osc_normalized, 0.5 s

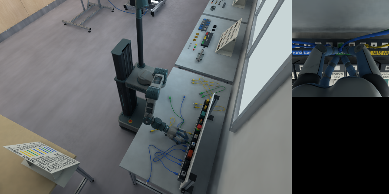R 601 -415 88, 96 -2 -27, 20 71 68, 18, tips 0 -21 157, 22 0 157, 0 16 155, -17 0 155. Base. Camera 551 -1026 1385, -25 54 -81, 91 42 -1

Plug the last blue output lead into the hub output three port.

[0.000, 0.000, 0.000, 0.000, 0.000, 0.000, 0.77, 0.000, 0.000, 0.000, 0.000, 0.000, 0.000, 0.000, 0.000, 0.000, 0.000, 0.000, 0.000, 0.000, 0.000, 0.000]
